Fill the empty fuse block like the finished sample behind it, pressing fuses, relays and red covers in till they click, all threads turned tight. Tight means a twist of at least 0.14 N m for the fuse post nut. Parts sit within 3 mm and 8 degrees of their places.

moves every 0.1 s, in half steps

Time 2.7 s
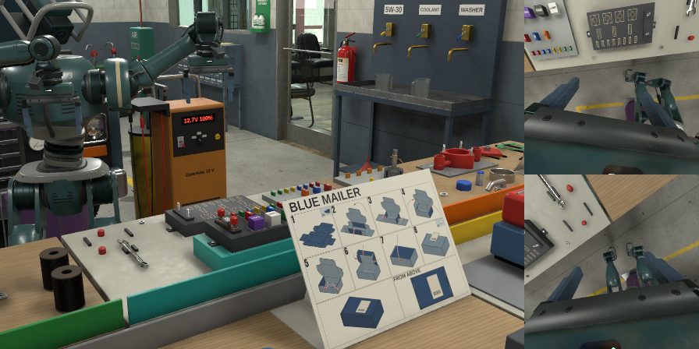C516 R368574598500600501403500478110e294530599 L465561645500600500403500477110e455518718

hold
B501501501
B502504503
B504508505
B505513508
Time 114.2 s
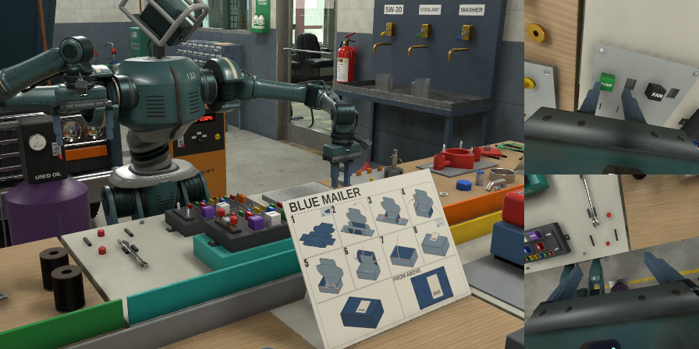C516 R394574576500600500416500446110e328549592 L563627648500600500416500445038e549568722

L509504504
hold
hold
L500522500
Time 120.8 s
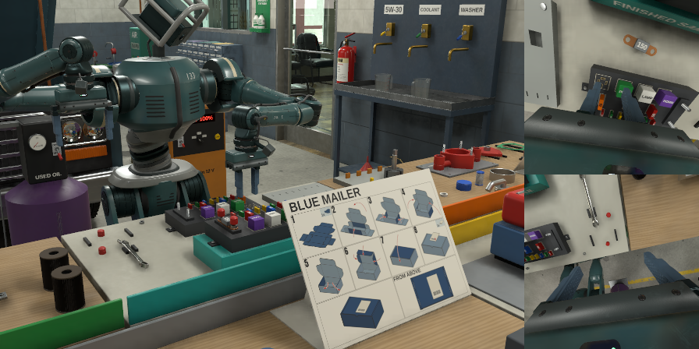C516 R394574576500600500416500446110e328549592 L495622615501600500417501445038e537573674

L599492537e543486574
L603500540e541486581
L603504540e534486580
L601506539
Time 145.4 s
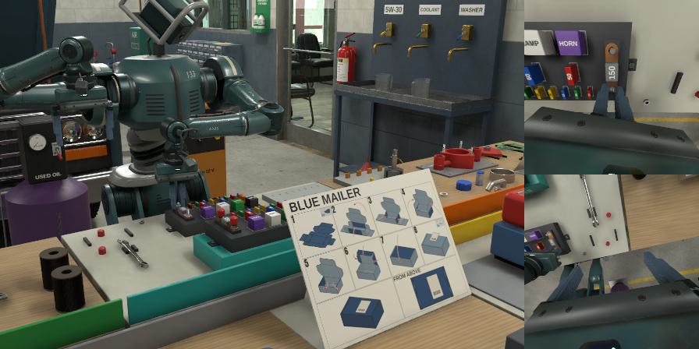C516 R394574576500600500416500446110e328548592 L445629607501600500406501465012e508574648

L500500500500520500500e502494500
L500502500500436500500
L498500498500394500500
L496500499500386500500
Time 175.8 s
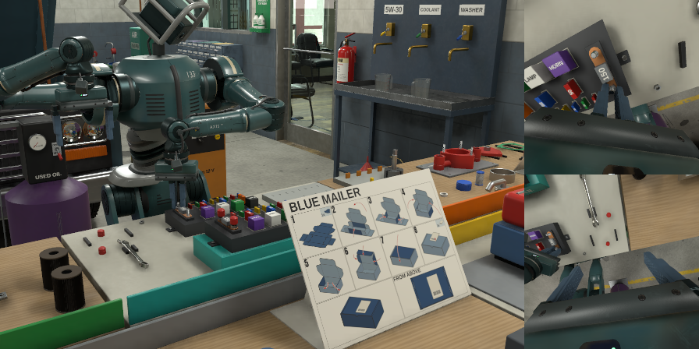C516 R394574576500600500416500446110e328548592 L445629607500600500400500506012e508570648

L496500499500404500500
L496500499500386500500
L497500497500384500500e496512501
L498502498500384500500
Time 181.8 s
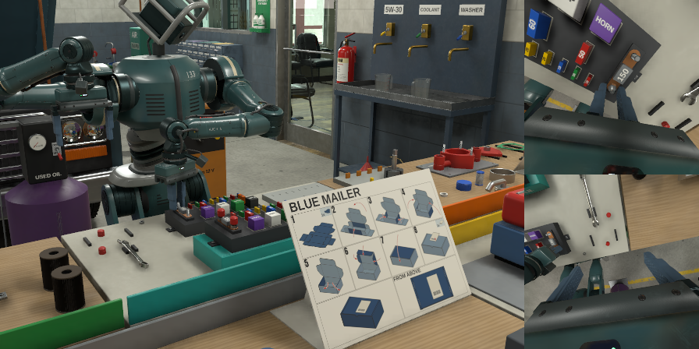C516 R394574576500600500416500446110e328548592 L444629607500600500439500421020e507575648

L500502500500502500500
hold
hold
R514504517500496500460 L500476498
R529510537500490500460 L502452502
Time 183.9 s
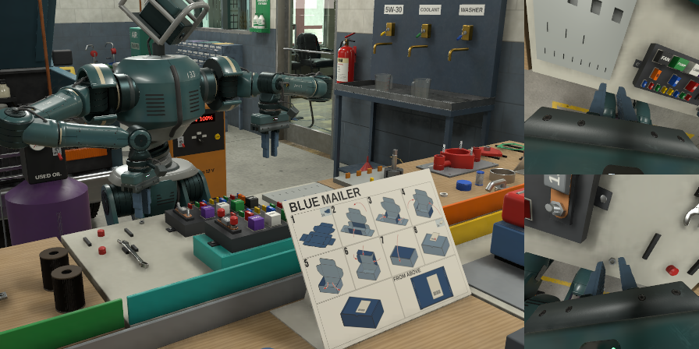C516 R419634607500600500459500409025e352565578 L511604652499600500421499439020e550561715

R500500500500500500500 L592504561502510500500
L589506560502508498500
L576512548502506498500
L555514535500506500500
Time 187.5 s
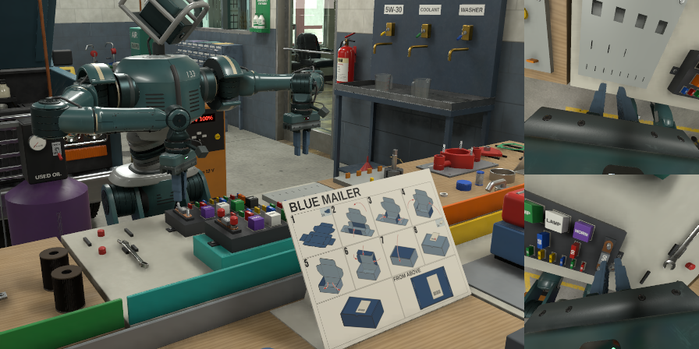C516 R449618595499600501462500408012e377559573 L533606667500600500416500445020e546559740

R547518481498490498500e541504501
R522514489498496498500e516506500
R507506496500498500500
hold
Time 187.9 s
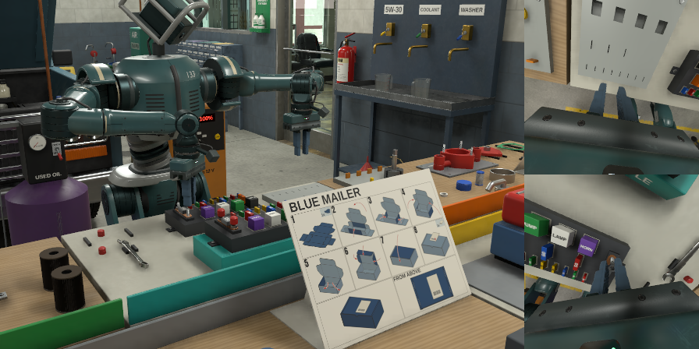C516 R454621593500600500465500406012e382559573 L533606667500600500416500445020e546559740

hold
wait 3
R498504500
R496508501
R496520501
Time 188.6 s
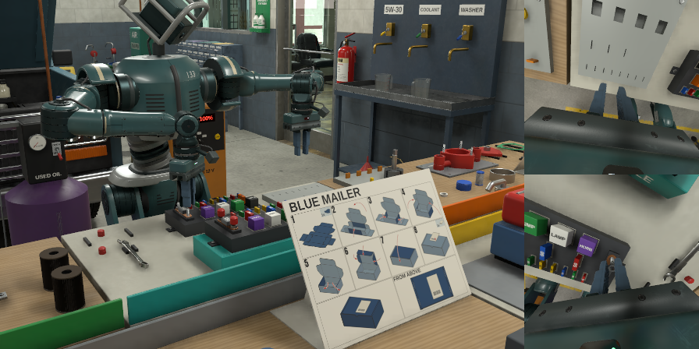C516 R453621593500600500465500406012e382560573 L533606667500600500416500445020e546559740

R498530500
R500522500
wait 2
R500500500
R500502500
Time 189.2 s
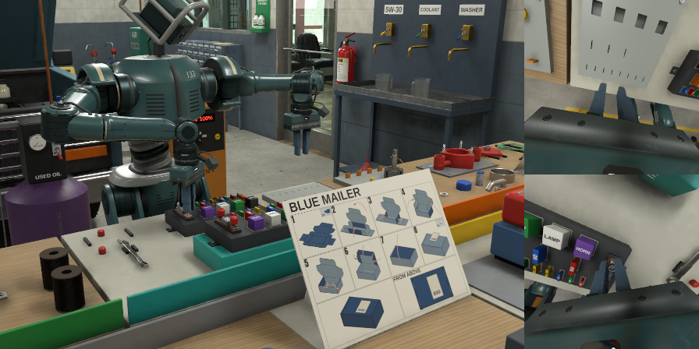C516 R453625593500600500465500406012e382562574 L533606667500600500416500445020e546559740

R500508500
R500512500
R500512500
R500510500
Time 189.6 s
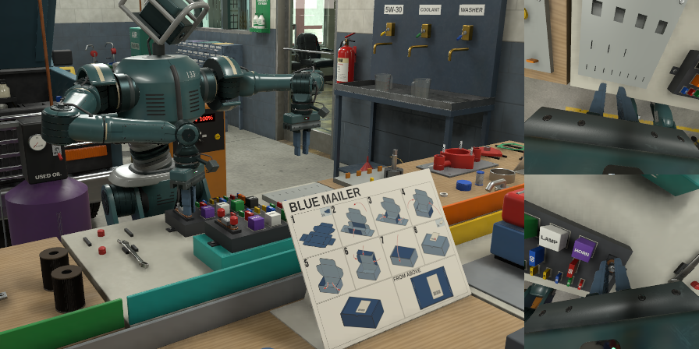C516 R453627593500600500465500406012e382563574 L533606667500600500416500445020e546559740

hold
R500504500500508500500
R498504498500548500500 L500500500
R497504497500590498500
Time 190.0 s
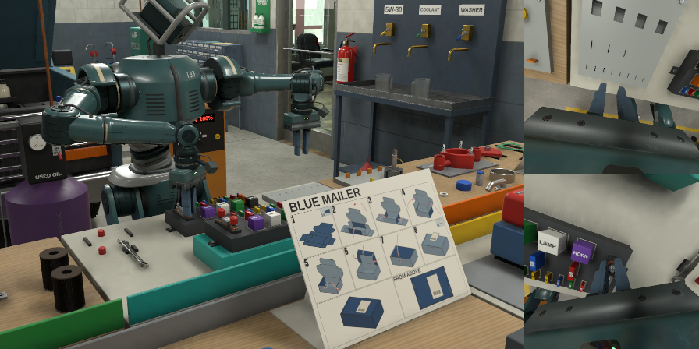C516 R453628593500600500452500412012e382563574 L533606667500600500416500445020e546559740

R495504497500612498500
R495504497500616500500
R496504499502618500500
R496504499502602500510e492504500
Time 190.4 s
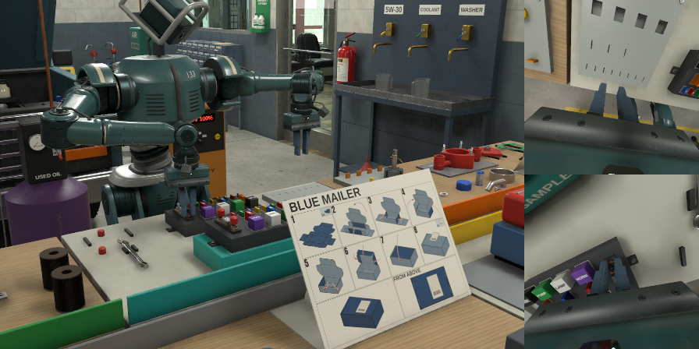C516 R452628592500600500403500476012e381565574 L533606667500600500416500445020e546559740

R498504500500524500505
R502502500500438500500
R504500501500394500500
R504500501500386500500
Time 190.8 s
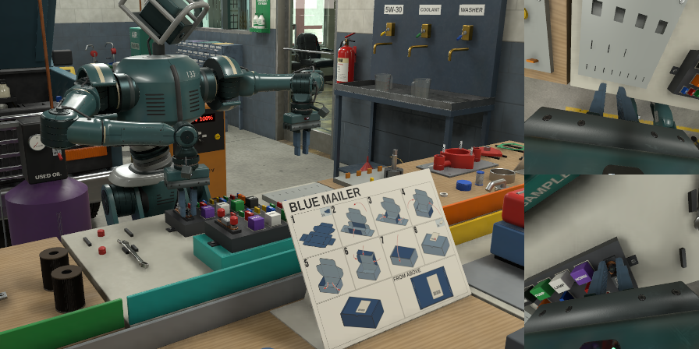C516 R453628592500600500411500455017e381565574 L533606667500600500416500445020e546559740

R503502503500382500500
R503502503500398500493
R500500500500480500500
R499500496500566500500
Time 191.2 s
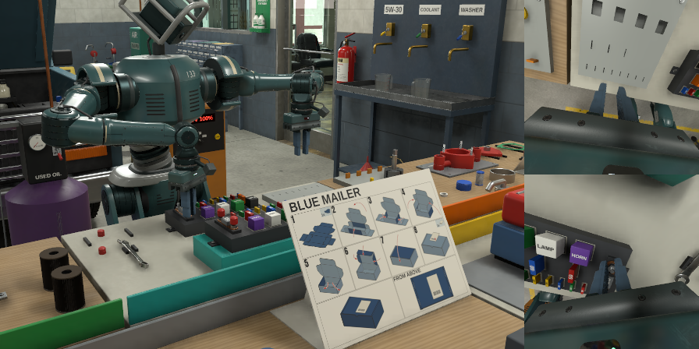C516 R453629593500600500450500413013e382564574 L533606667500600500416500445020e546559740

R497500497500606500500e498504500
R497500497500614500497
R495500497500616500500
R496500499500602498505
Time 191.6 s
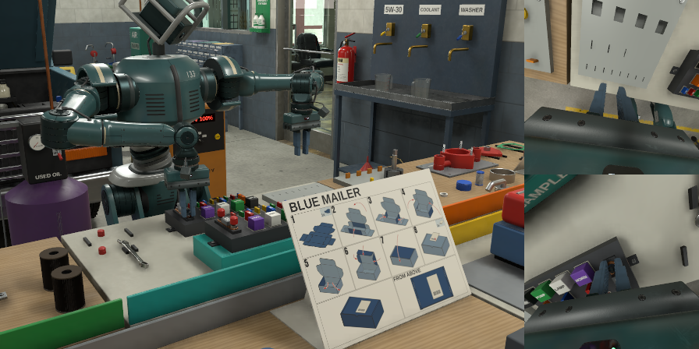C516 R452629592500600500403500477013e381565574 L533606667500600500416500445020e546559740

R500500498500520500500
R502500500500436500500
R504500501500394500500
R503500503498386500500e506486499
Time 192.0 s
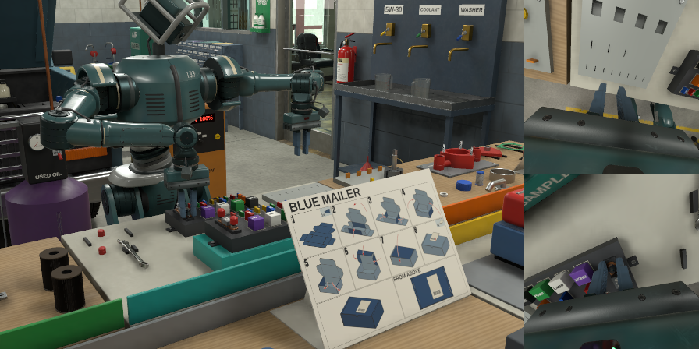C516 R452629592500600500407500464018e381565574 L533606667500600500416500445020e546559740

R503500503498386500500
R503500503500400502492
R500500500500478500500
R498500498500564500500
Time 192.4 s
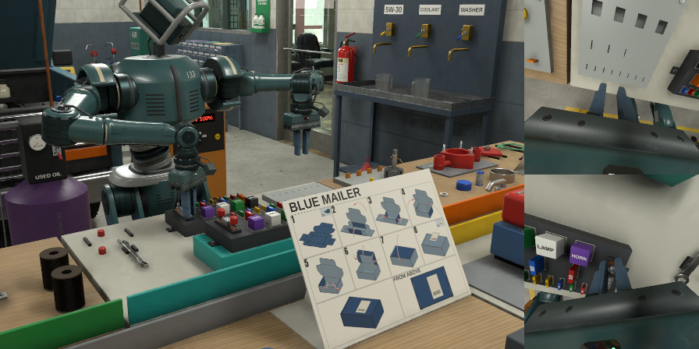C516 R453629593500600500450500413013e382564574 L533606667500600500416500445020e546559740

R497500497500608500500
R495500497502616500500
R496500499502616498500
R496500499500600500505e498502500
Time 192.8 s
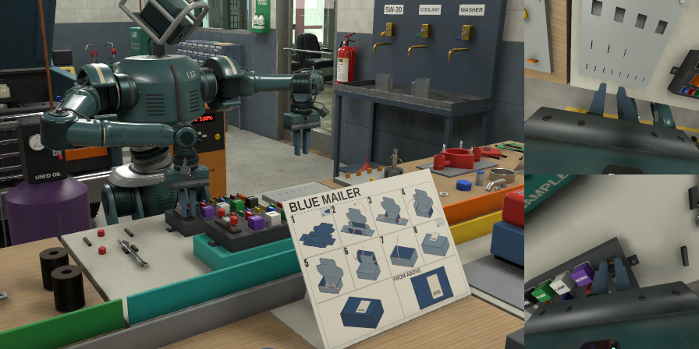C516 R452629592500600500403500477013e381566574 L533606667500600500416500445020e546559740

R498500500500520500500
R502500500500434500500
R504500501500394500500
R505500503498386500500
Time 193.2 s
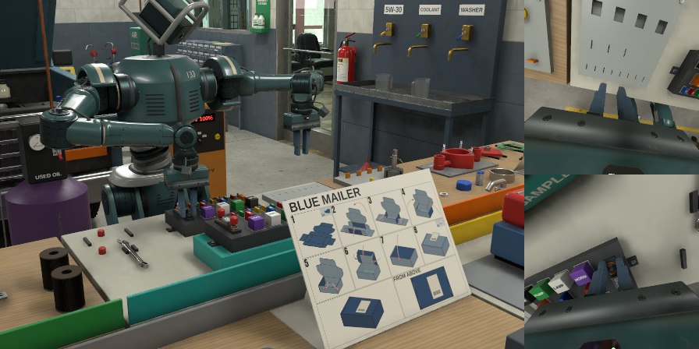C516 R453629592500600500411500454018e381565574 L533606667500600500416500445020e546559740

R503500503498384500500
R502500502500398502493
R500500500500480500500
R499500496500566500500
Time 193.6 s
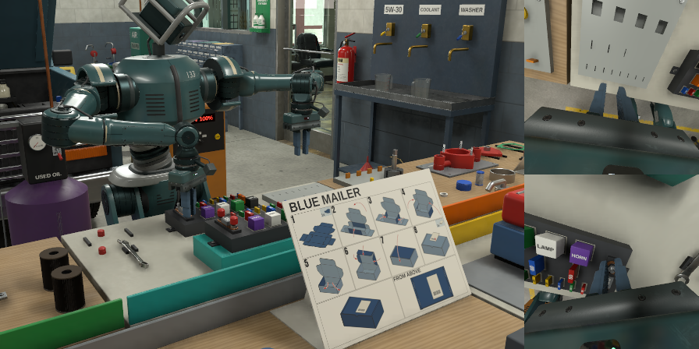C516 R453629593500600500450500413013e382564574 L533606667500600500416500445020e546559740

R497500497500608500500e498504500
R497500497500616500497
R495500497500616500500
R496500499500606500500
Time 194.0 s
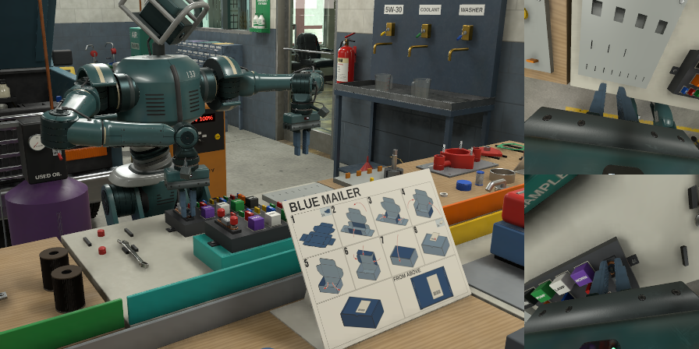C516 R452629592500600500406500467013e381566574 L533606667500600500416500445020e546559740

R498500498500568500500
hold
hold
hold
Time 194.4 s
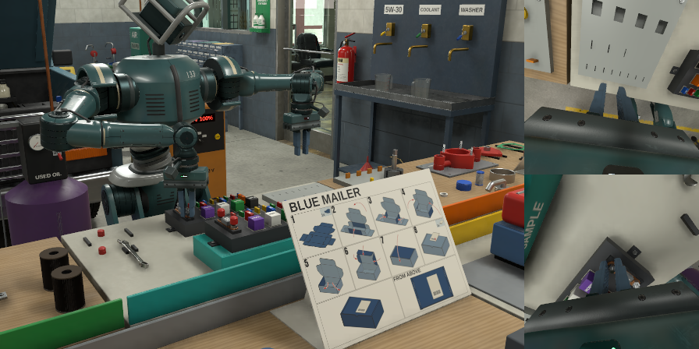C516 R452629592499600500400499507013e381566574 L533606667500600500416500445020e546559740

R502500500500452500505
R502500500500406500500
R504500501500386500500e506486499
R505498503500384500500
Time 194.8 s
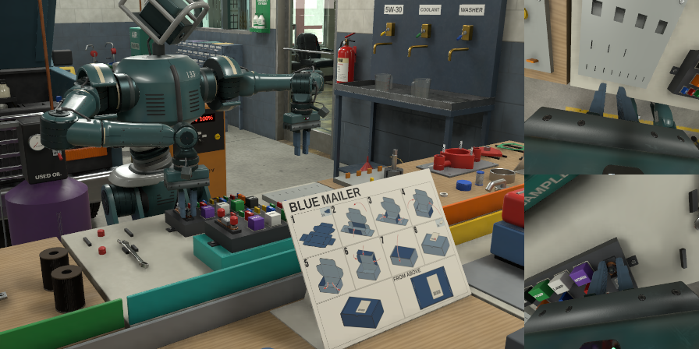C516 R452629592500600500407500464018e381565574 L533606667500600500416500445020e546559740

R503500503500384500500
R503500503500400500493
R500500502500480500500
R498500498500564500500
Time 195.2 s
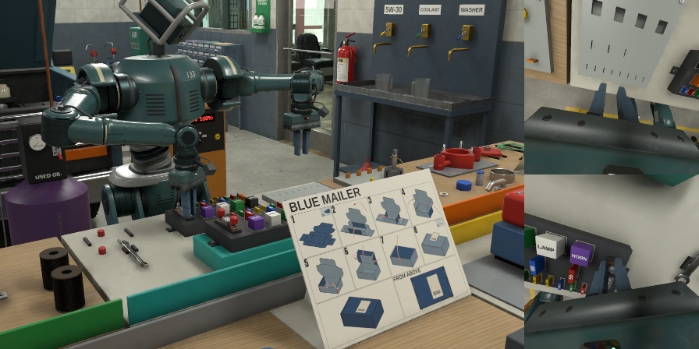C516 R453629593500600500450500413013e382564574 L533606667500600500416500445020e546559740

R497500497500606500500
R495500497500616500500
R496500499500616500497e498502500
R496500499500600500505
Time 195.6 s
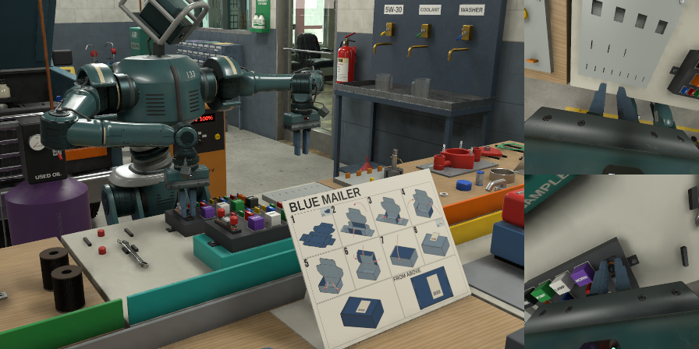C516 R452629592500600500406500467013e381565574 L533606667500600500416500445020e546559740

R498500500500522500500
R502500500500436500500
R504500501500392500500
R505500503500386500500
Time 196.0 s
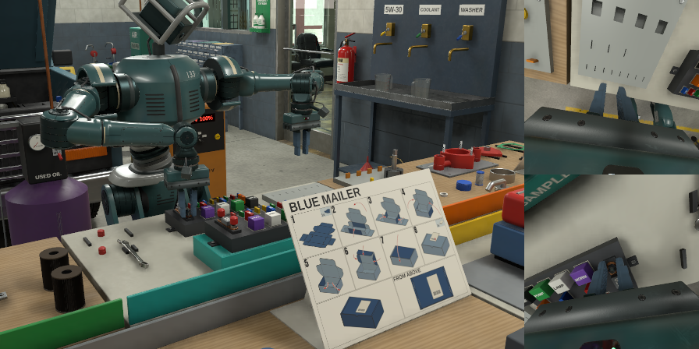C516 R453629592500600500411500454018e381565574 L533606667500600500416500445020e546559740

R503500503500384500500
R502500502498400500492
R500500500500478500500
R500500498500566500500
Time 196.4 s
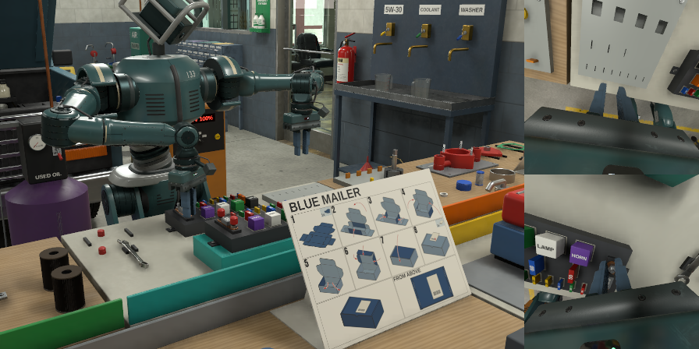C516 R453629593500600500455500411013e382564574 L533606667500600500416500445020e546559740

R497500497500608500500e500498500
R495500497500616500500
R495500497500616500500
R496498499500600500505
